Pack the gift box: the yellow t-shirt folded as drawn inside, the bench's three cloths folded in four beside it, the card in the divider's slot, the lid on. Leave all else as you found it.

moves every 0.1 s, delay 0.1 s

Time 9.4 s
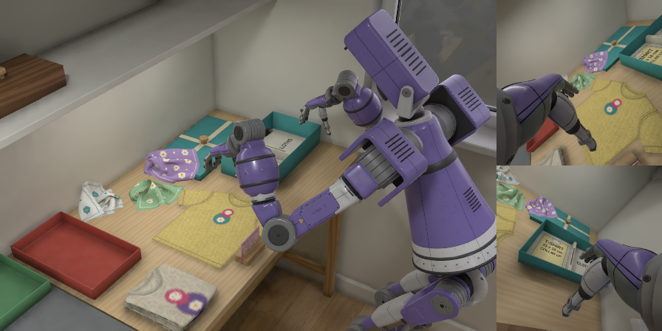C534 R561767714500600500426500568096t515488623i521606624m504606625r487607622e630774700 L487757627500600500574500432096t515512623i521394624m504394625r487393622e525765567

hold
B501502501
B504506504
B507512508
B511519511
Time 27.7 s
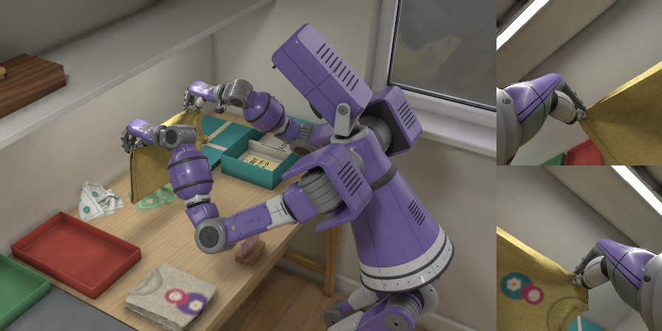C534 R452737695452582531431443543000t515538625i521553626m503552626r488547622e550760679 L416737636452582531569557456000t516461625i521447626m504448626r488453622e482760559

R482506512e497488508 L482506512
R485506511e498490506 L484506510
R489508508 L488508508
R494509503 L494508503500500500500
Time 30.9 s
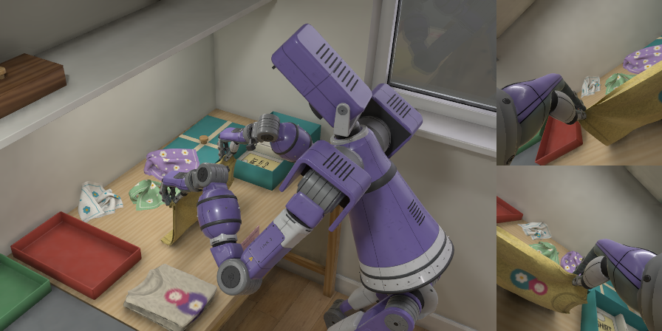C534 R483774675474595516419470551000t515538625i521552626m503552626r488547622e573779675 L447774617474595517580531449000t516461625i521447626m504449625r488453622e497777537

R509513494499500497500 L509512494498500497500
R508510495499500497500 L508510495498500497500
R505507497 L505507497
R502504498499500499500 L502504499499500499500
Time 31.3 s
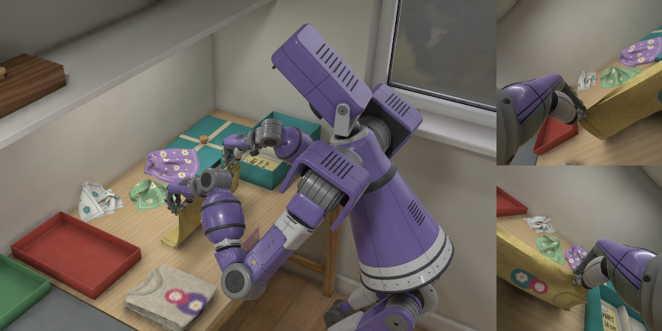C534 R487779673478596514418474551000t515538625i521552626m503552626r488547622e576781674 L450779615478596514582526449000t516461625i521448626m504449625r488453622e500778534

hold
R500500500 L500500500
hold
hold
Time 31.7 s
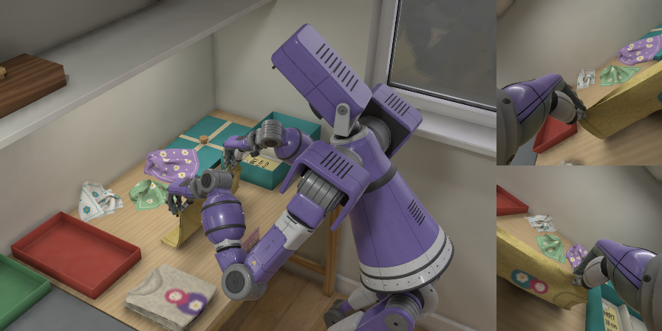C534 R487780673478597514418474551000t515538625i521552626m503552626r488547622e577782674 L451780614478597514582526448000t516461625i521448626m504449625r488453622e500779534

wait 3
R502503499 L502503498
R505506497499500499500 L505506497499500499500
R508510495498500498500 L508510495499500498500
R509512494498500497500 L509512494498500497500
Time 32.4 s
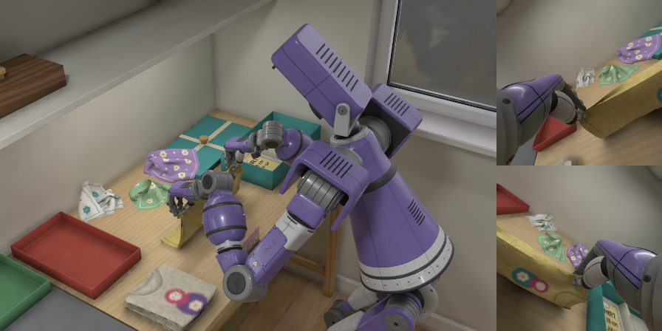C534 R488781672479597513418475551000t515538625i521552626m503552626r488547622e578782674 L452781614479597513582525448000t516461625i521448626m504449625r488453622e501779533

R510513493498500497500 L510514493498500497500
R511514493498500497500 L511514493498500497500
R512514493498500497500 L511514493498500496500
R512514493498500496500 L511514493498500496500
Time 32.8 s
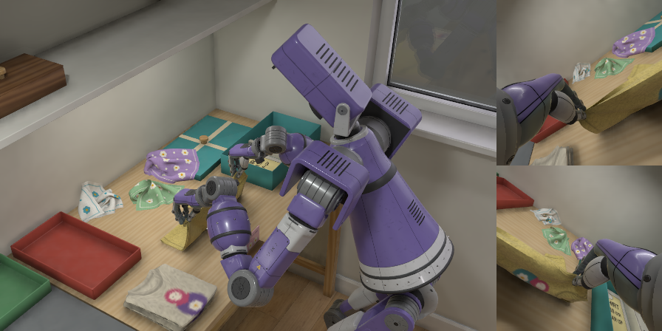C534 R492786669483598510417480552000t515538625i521552626m503552626r488547622e581784672 L456786611483598511583521448000t516461625i521448626m504449625r488453622e504780530

R511514493498500496500 L511514493498500496500
R511514493498500496500 L511514493498500497500
R511514493498500497500 L512514493498500497500
R512514492498500497500 L512514492497500497500
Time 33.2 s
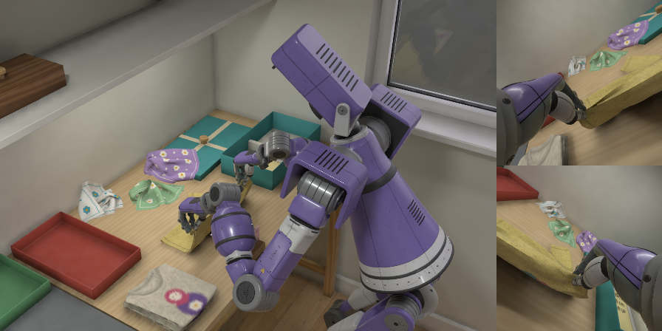C534 R497792666488599508416485553000t515538625i521552626m503552626r488547622e585786670 L461792608488599508584515447000t516461625i521448626m504449625r488453622e508781527

R512514493498500497500 L512514492497500497500
R512514493498500496500e510502499 L512514492498500496500
R511514493498500496500e510501499 L511514493498500496500
R512514492498500497500e510502498 L511513493498500497500
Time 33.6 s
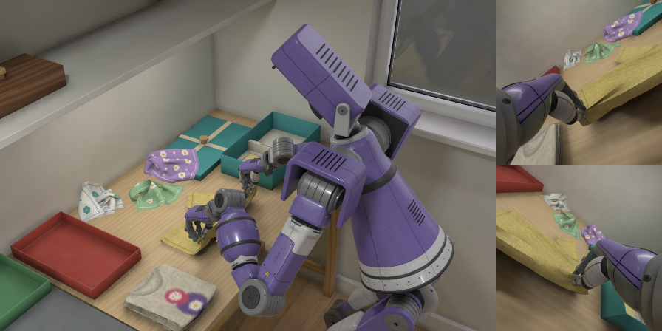C534 R502798663492600505416491553000t515538625i521552626m503552626r488547622e590788669 L466798605492600505584509447000t516461625i521448626m504449625r488453622e511782523

R512513492498500497500 L512513493498500497500
R512514492 L513514492498500497500
R511512493499500498500 L512513492
R512513493498500498500 L512513492499500498500
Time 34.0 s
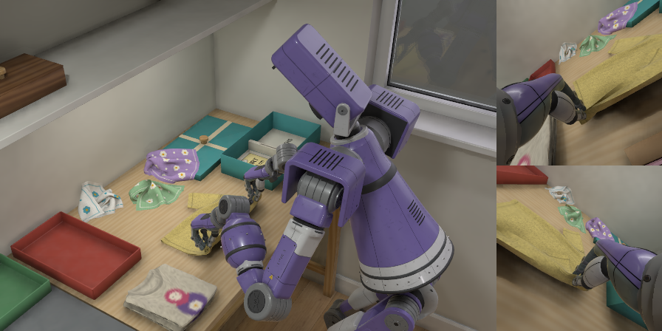C534 R508804659496600502415496553000t515538625i521552626m503552626r488547622e595789668 L472804601497600502585504447000t516461625i521448626m504449625r488453622e515783520

R512512493498500498500 L511512493499500498500
R511511493499500498500 L510511494499500498500
R508509495 L508509495
R505506497500500499500 L506506496499500499500
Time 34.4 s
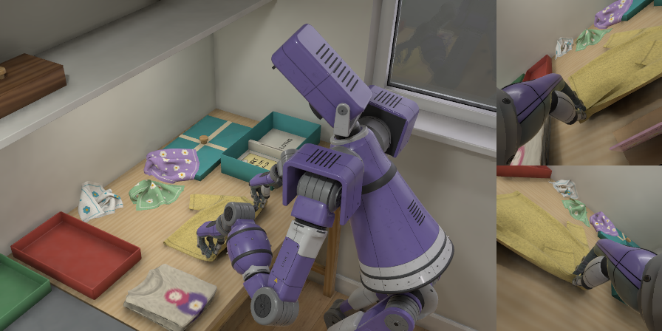C534 R512809657499600500415499553000t515538625i521552626m503552626r488547622e600790666 L476809599499600501585501447000t516461625i521448626m504449625r488453622e519783516

R503503498 L502503498
hold
hold
hold
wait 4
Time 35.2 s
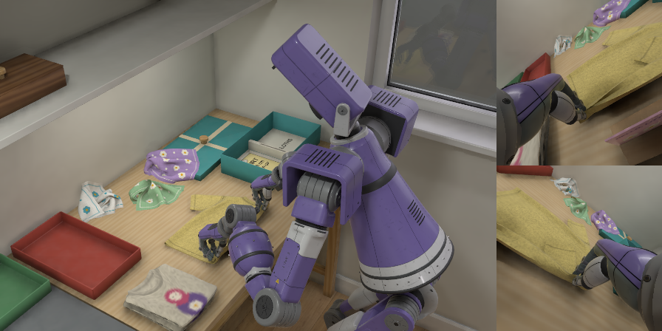C534 R514810656500600500415500553000t515538625i521552626m503552626r488547622e601790666 L477810598500600500585500447000t516461625i521448626m504449625r488453622e521783515

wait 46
R499502501t504532485i499483492m501492495r500503500 L500501500t503472486i498518492m501506496r500497500
R499503501t502512494i500498497m501504498r499511501 L499503501t501491495i499502498m500494499r499487501
R498503501t501490499i502513500m500516499r499520500 L499504501t499512499i500486499m500486500r499476502
R498502501t502483500i503513499m500515500r500520500 L498502501t499518500i499481499m500483500r500483500
R497501501t500479500i502518499m500515500 L498501501t499521501i500481499m500485501r501491499
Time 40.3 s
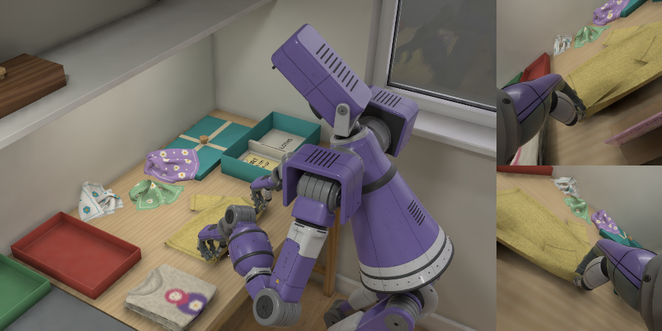C534 R513811656500600500415500553003t515539624i520557625m504558625r487558623e601790665 L477811598500600500585500447002t516461623i521444626m504443624r487441623e521783515

R497501502t500489500i501510500m500508500r501507499 L497500502t500510501i500491500r501494498
R497500502t500497500m500503500 L497500502
R497500502 L497500502t500499500
R497500502i500499500 L497500502i500501500
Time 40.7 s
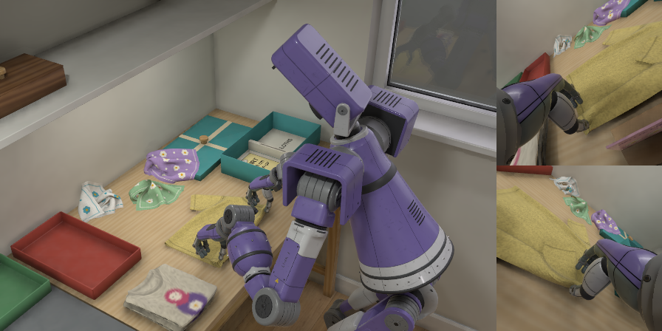C534 R512812657500600500415500553037t515521624i521572625m504572625r488571622e600790666 L476812598500600500585500447037t515479624i521427625m504428625r488430622e520783516

R497500502 L496500502
R496499503 L496499502
R495499503 L496499503
R495499503 L495499503
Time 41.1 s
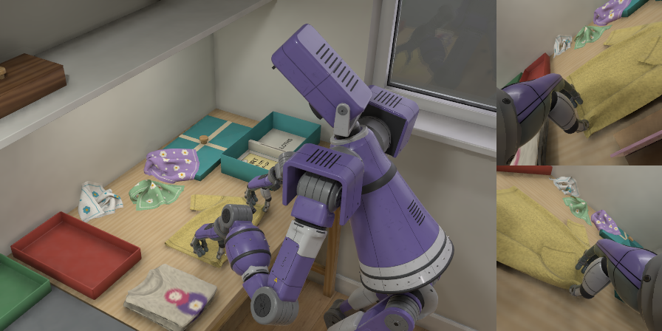C534 R511812658500600500415500553035t515521624i521572625m504572625r488572621e599790666 L474811599500600500585500447035t515478624i521428625m504428625r488428621e519783517

R496499503 L495499503
L497499502
R499500500
hold
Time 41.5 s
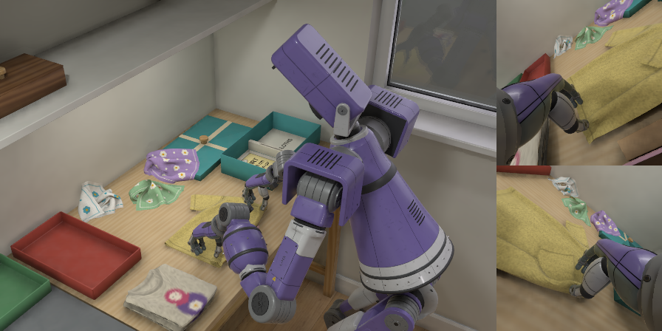C534 R509811659500600500415500553035t515521624i521572625m504572625r488572621e598790666 L473811600500600500585500447035t515478624i521428625m504428625r488427621e518783519

hold
R495495502 L496495502t500498500i500502500m500503500r500502500
R490489505 L492490505t500497500i500501500m500501500r500504500
R484484507 L488485508t501489498i500506499m500503499
R480483509 L485483509t500501500i499500500m500501500
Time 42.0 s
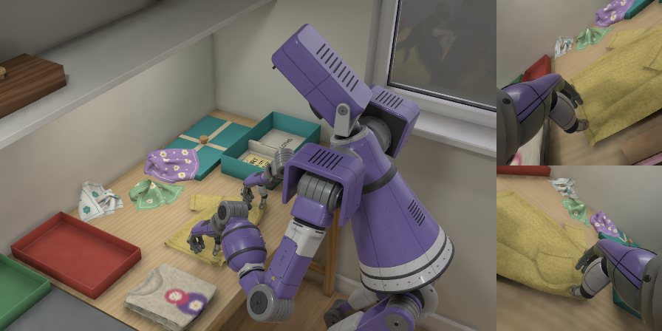C534 R508810659500600500415500553035t515521624i521572625m504572625r488572621e595790667 L472810601500600500585500447033t515477624i521429625m504429625r488429621e516783520

R476486510 L483486511t500493498i500504499m500503499
R474491511 L482491512t499503501i500500501m500501500
R472495512e475491505 L480495513t500497500i500502500
R471497513 L479497512t501492499i500505499m500502500
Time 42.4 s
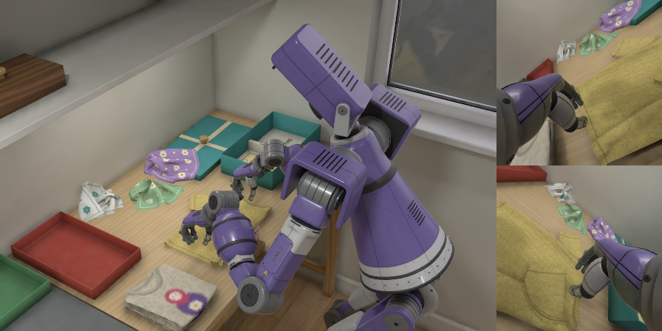C534 R497803664500600500415500553035t515521624i521572625m504572625r488572621e584788668 L464803606500600500585500447024t515471623i521433625m504432625r488431621e510783527

R470498513 L479498513t500502501i500499500m500500501
R469498513 L479499513
R469498513 L479499513
R469499512 L479499513
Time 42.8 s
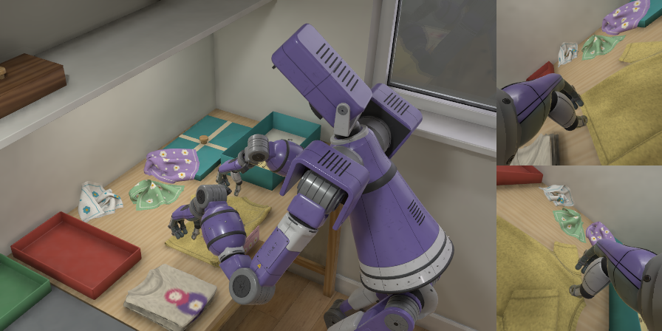C534 R485802669500600500415500553035t515522624i521572625m504572625r488572621e574784669 L455803611500600500585500447024t515472624i521433625m504432625r488431621e505782534

R469499512 L480499513
R470500511e477484506 L480500512
R470503510e478482509 L481503512
R471507510e479484505 L482506512
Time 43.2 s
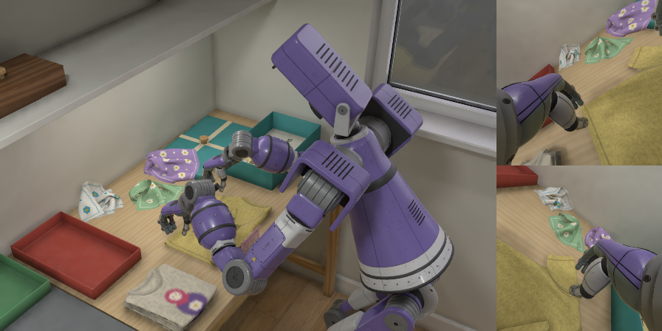C534 R474802673500600500415500553035t515522624i521572625m504572625r488572621e564778669 L448802616500600500585500447027t515474625i521432625m504432626r488431621e500780541

R473511507 L484510511
R477512505 L486512509
R482511503 L489511506
R487508502 L493508504
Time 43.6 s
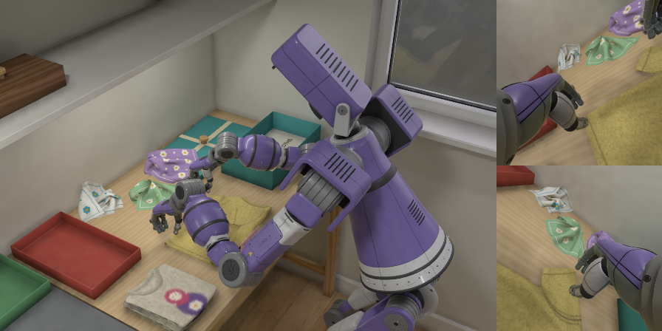C534 R461806677500600500415500553035t515522624i521572625m504572625r488572621e555773669 L440806621500600500585500447028t515474625i521432625m504432626r488431621e498779546

R493505501 L496505502
hold
L500500500
hold
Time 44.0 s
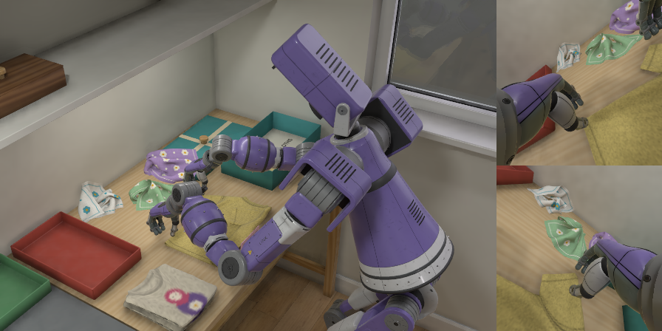C534 R457808678500600500415500553035t515522624i521572625m504572625r488572621e553772668 L438808622500600500585500447028t515474625i521432625m504432626r488431621e498779547

R500501500 L501501500
R501507500 L502507499
R501513500 L504513498
R502515500 L504515497
R501512500 L503512498
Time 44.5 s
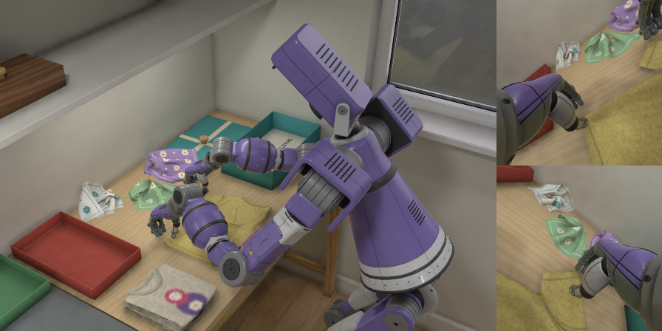C534 R457811678500600500415500553035t515522624i521572625m504572625r488572621e553772668 L439811622500600500585500447028t515474625i521432625m504432626r488431621e499780547

R501510500 L501510499e501500496
R500508500 L501509500
R500507500 L500506500
R500505500 L501505500
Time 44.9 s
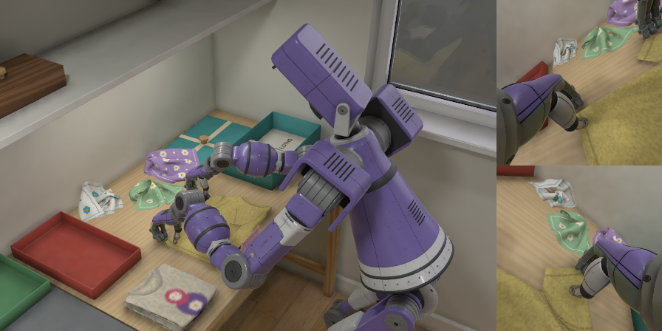C534 R458816678500600500415500553035t515522624i521572625m504572625r488572621e554773667 L439815621500600500585500447028t515474625i521432625m504432626r488431621e500780545

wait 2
Ri499500500
Lt501501500
R500502500 Lt501502500
Rt500503500i500498500m500497500r500498500 Lt500498500i500502500m500504500r500502500
Rt500505500i500496500m500495500r500496500 Lt500496500i500504500m500506500r500504500
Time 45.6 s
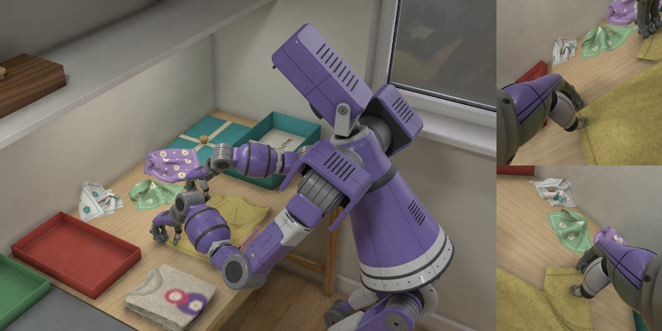C534 R458816678499600500415499553035t515522624i521572625m504572625r488572621e554774667 L440816621500600500585500447027t515474624i521432625m504432626r488431621e500781545

Ri500495500r500496500 Li500505500r500504500
Rt500505500i500495500m500495500r500496500 Lt500495500i500505500m500506499r500504500
Rt500505500i500495500m500495500r500496500 Lt500496500i500505500m500506500r500504500
Rt500505500i500495500m500495500r500496500 Lt500496500i500505500m500505500r500504500
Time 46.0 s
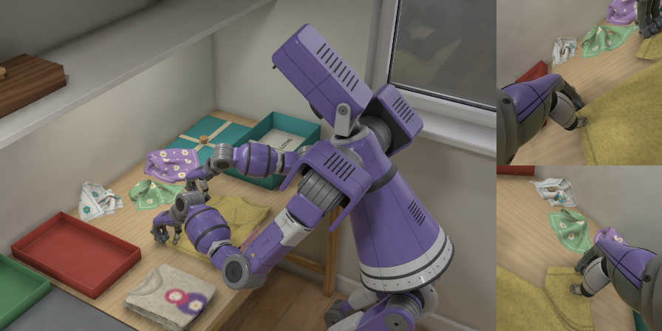C534 R458816677500600500415499553026t515525625i521567625m504566625r488568621e554774666 L440816621500600500585500447019t515471624i521437625m504438625r488436621e500781545

Rt500505500i500495500m500495500r500496500 Lt501495500i500505500m500505500r500504500
Rt500505500i500495500m500495500r500496500 Lt501495500i500505500m500506500r500504500
Rt500506500i500495500m500495500r500496500 Lt500495500i500505500m500505500r500504500
Rt500506500i500495500m500495500r500496500 Lt500494500i500505500m500505500r500504500
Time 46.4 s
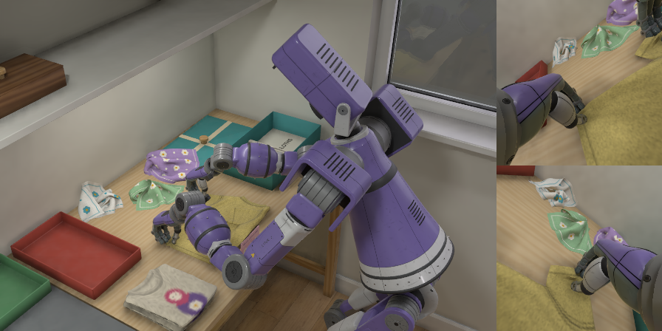C534 R458816677500600500415499553017t515530625i521562625m504561625r488563621e554774666 L440816621500600500585500447009t515467625i521442625m504444625r488440621e500781545

Rt500506500i500495500m500495500r500496500 Lt500494500i500506500m500506500r500504500
Rt500507500i500495500m500495500r500496500 Lt500493499i500506499r500505500
Rt500507499i500494500m500494500r500496500 Lt500497499i500507498r500505500
Rt500508500i500494500m500494500r500496500 Lt502484495i499508497m500505497r500507500
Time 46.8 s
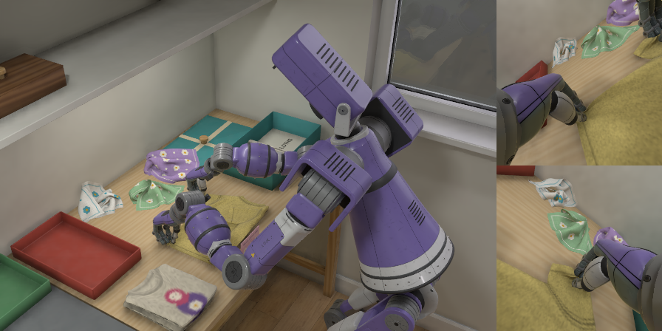C534 R458816677499600500415499553004t515536625i521555626m504554626r488558621e554774666 L440816621500600500585500447000t515464626i521448626m504450627r488446621e500781545

Rt501508499i501493499m500494500r500495500 Lt503472489i498514494m501508495
Rt501509497i500494498m501497498r500494500 Lt505463482i498519491m501511493
Rt502523491i499486495m501493496r500493500
Rt504534484i497480491m501489494 Lt505465483
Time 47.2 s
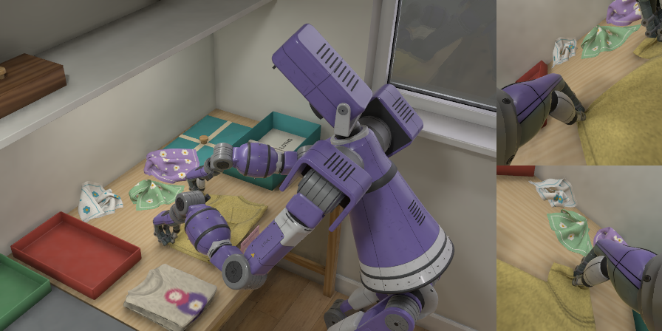C534 R458816678499600500415499553000t515538626i522552626m504550627r488552622e554774667 L440816621500600500585500447000t514462625i518449626m505451626r488453622e500781545

Rt505538482i497478490m501488494
hold
Rt504538482 Li498521490
Lt505468484
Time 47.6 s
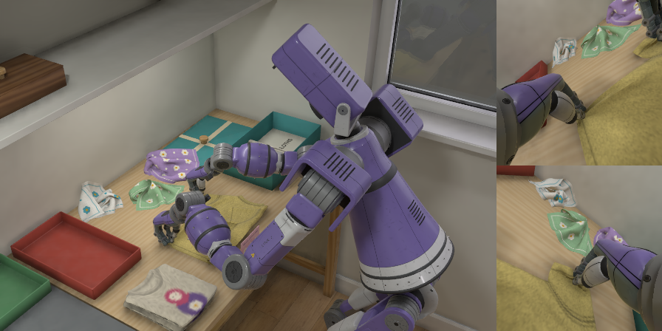C534 R458816677500600500415499553000t515540625i522551626m502547625r488547621e554774666 L440816621500600500585500447000t514458624i521449626m503452625r488453621e500781545

hold
hold
hold
R501498500 L499500500
R502493500 L500499499500500501500m502511494
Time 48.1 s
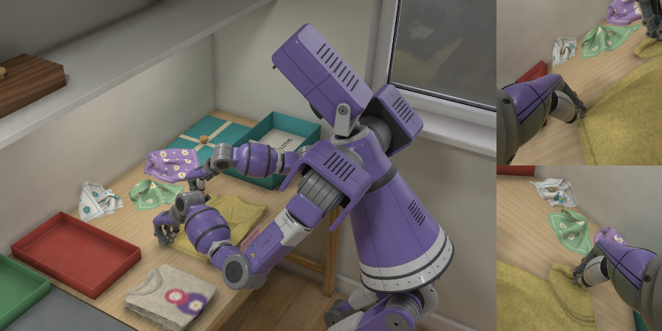C534 R458816677500600500415499553000t514540626i522551626m502547625r488547621e554774666 L440816621500600500585500447000t514458624i521449626m503452626r488453621e500781545

R503488499500500501500 L500496499
R504484498501500502500 L501494499501500501500
R505482497 L501493499501500502500
R506482496501500501500 L501495499501500502500
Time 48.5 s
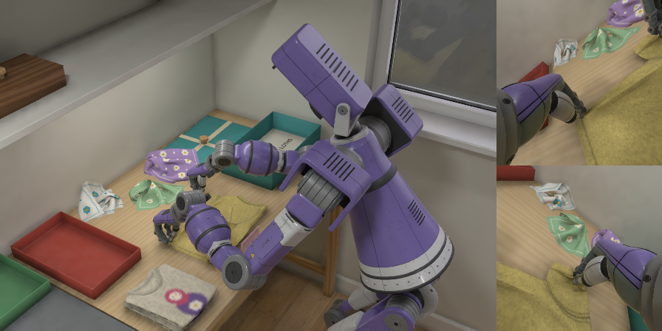C534 R459812677498600501415498553000t514540626i522552626m502547625r488547621e555774667 L440815621499600501585502447000t512456623i521451625m503450627r488453621e500781545

R507484496501500501500 L502493499501500502500
R508486495501500502500 L503494498501500501500
R509487494501500502500 L503494497502500502500
R510488494502500502500 L504495497502500502500
